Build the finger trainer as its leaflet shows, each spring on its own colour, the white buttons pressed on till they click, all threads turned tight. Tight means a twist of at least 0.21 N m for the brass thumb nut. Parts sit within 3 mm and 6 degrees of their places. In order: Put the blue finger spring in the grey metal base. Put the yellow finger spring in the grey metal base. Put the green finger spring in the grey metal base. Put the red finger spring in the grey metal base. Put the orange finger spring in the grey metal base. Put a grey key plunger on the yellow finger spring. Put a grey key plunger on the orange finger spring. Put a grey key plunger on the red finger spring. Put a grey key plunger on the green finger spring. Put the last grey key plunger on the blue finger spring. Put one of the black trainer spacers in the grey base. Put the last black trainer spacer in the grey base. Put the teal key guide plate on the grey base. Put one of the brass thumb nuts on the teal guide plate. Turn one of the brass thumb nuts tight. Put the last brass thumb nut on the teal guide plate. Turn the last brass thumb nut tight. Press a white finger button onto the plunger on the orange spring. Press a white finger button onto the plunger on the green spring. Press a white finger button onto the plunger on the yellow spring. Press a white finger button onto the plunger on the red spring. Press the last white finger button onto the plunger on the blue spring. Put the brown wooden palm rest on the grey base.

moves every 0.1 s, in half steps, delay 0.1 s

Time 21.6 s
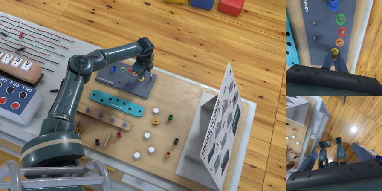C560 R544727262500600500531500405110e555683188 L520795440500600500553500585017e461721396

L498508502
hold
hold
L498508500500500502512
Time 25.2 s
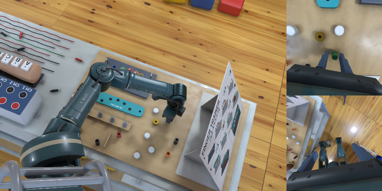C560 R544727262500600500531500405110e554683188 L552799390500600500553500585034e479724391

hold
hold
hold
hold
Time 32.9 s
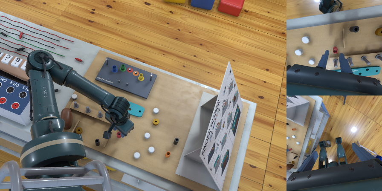C560 R544727262500600500531500405110e554683188 L497790368500600500426500567034e429714394

L495532503
L495538503
L498534502
L500522500
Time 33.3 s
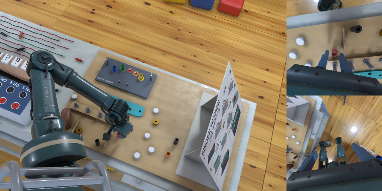C560 R544727262500600500531500405110e554683188 L496797369500600500426500567034e430715394

L500510500
L500504500
hold
hold
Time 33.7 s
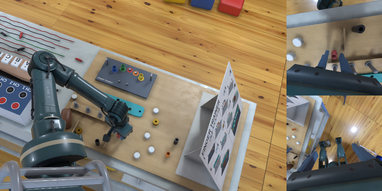C560 R544727262500600500531500405110e554683188 L496799369500600500426500567034e431716395

L502500500500500500466
hold
hold
hold
hold
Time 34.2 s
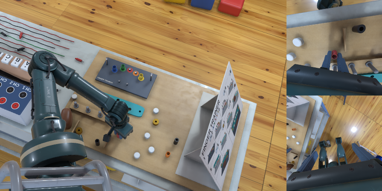C560 R544727262500600500531500405110e554683188 L496799369500600500426500567017e431716395

hold
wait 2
L498482500500502500500
L500462500500504500500
L501436504500510500500
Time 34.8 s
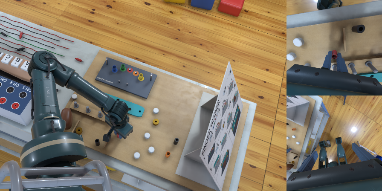C560 R544727262500600500531500405110e554683188 L496797369500600500426500567017e430716395

L501420515500516500500
L505438546502522500500
L509468577502528502500
L513490597500530502500
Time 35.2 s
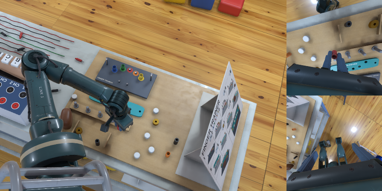C560 R544727262500600500531500405110e554683188 L497783373501600500434500575017e425713393

L514504601500528500500
L512508602502528500500
L512508604502528500500
L512508604502528500500
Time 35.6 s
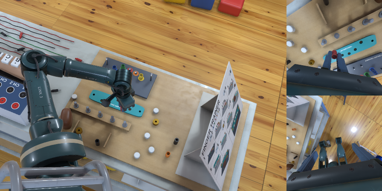C560 R544727262500600500531500405110e554683188 L499782395500600499452501588017e426713393

L514510603502528500500
L512510602502528500500
L512510602502528500500
L512508602502528500500
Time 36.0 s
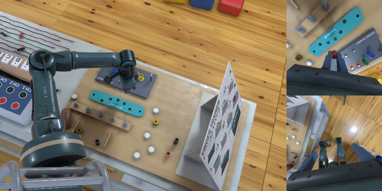C560 R544727262500600500531500405110e554683188 L502784418500600499472501596017e432715395

L512508600502526500500
L514510601502526500500e566514507
L513510597502526500500e578510506
L509506575504520501500e565514501
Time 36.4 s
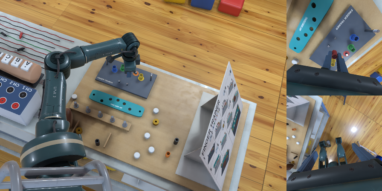C560 R544727262500600500531500405110e554683188 L505786440500600498492502600017e445718397

L507504548504514501500e549512500
L503502523
hold
L500500500
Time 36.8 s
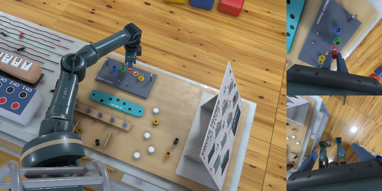C560 R544727262500600500531500405110e554683188 L506787451500600500503500600017e456720397

hold
L498502500
L498512500
L496522499
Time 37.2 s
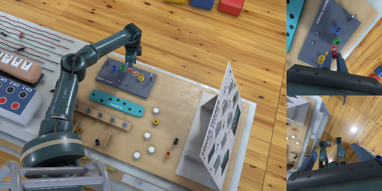C560 R544727262500600500531500405110e554683188 L506787452500600500503500600017e456720397

L496524499
L498522500
L500520500
L500520500
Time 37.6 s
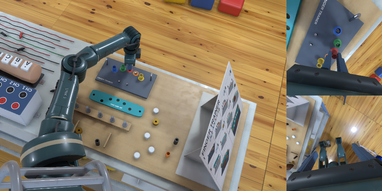C560 R544727262500600500531500405110e554683188 L506792451500600500503500600017e456722397

L498520498
L496522499
L496512499
hold
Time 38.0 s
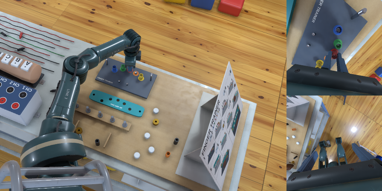C560 R544727262500600500531500405110e554683188 L506795452501600500503500600017e457723397

hold
L496506497498500502512
hold
hold
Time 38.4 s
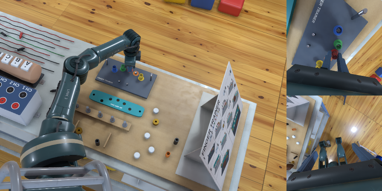C560 R544727262500600500531500405110e554683188 L506796451500600500503500600024e457724397

hold
L500496500
L500482502
L500464498500498500505
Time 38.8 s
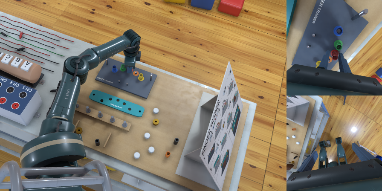C560 R544727262500600500531500405110e554683188 L506795451500600499503501600029e457724397

L507440487500492500500
L514428470500486500500
L524452440500484500500
L535486415500482498500
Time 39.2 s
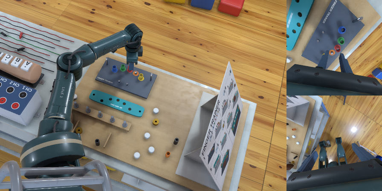C560 R544727262500600500531500405110e554683188 L508783446500600500496500600034e453719397

L539506406500482498500
L538510402498482500500
L539510400498482500500
L540508402498482500500
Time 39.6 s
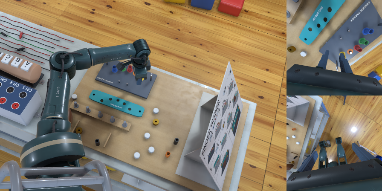C560 R544727262500600500531500405110e554683188 L516783426500600500482500598034e447718397

L540508404498484500500
L540510402498484500500
L540510402498482500500e531504500
L540508404498482500500e537504499
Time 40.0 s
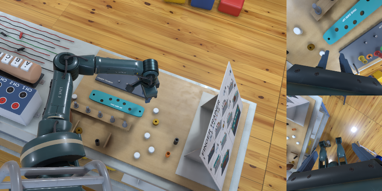C560 R544727262500600500531500405110e554683188 L525785404500600500470500595034e450720397

L538508404498482500500e541504498
L538510402498482500500e544508497
L540508404498482500500
L540508404500482500500
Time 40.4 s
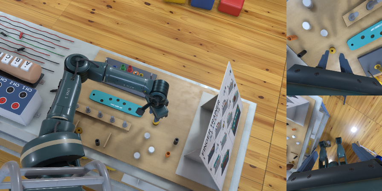C560 R544727262500600500531500405110e554683188 L534787383500600500457500590034e459721397

L538508404500482500500
L537508406498482498500
L538508404498484500500
L536508411498484500500
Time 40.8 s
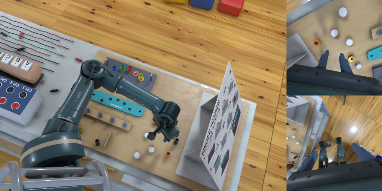C560 R544727262500600500531500405110e554683188 L542789362500600500445500584034e472724394

L528506432498488500500
L517504456500492500500
L508502479
hold
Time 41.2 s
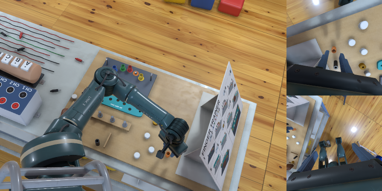C560 R544727262500600500531500405110e554683188 L547790349500600500439500579034e483727389

hold
L498516502
L498532500
L498536500
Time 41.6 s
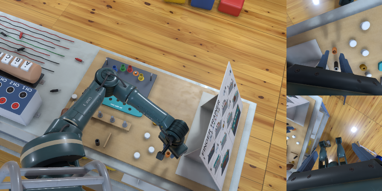C560 R544727262500600500531500405110e554683188 L547793349500600500439500579034e484728389

L500530500
L500522500
L500512500
L500504500
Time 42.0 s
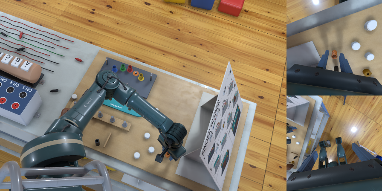C560 R544727262500600500531500405110e554683188 L547798349500600500439500579034e484731388

hold
L500500500498500500466
hold
hold
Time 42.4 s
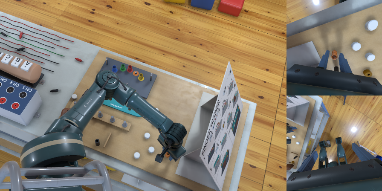C560 R544727262500600500531500405110e554683188 L547799349500600499439501579027e484731388

hold
hold
hold
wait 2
L500482502
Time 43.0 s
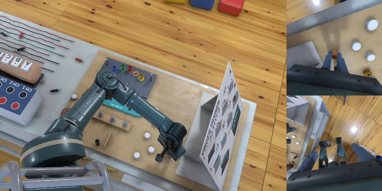C560 R544727262500600500531500405110e554683188 L547799349500600499439501579017e484731388

L496462509
L489448534502502500500
L479446563e458462524
L471462584500504500500
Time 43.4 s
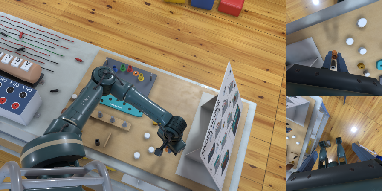C560 R544727262500600500531500405110e554683188 L546790354500600500439500580017e481728390

L466480597500506500500
L465490601502508500500
L465492601502510500500
L465492601502514500500
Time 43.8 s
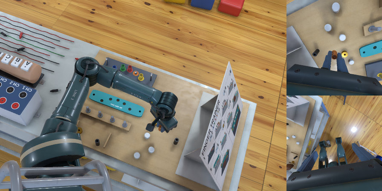C560 R544727262500600500531500405110e554683188 L538785375500600500443500582017e467722395

L467492602500518502500
L467492602500522502500
L465492601502526500500
L466492599502528500500
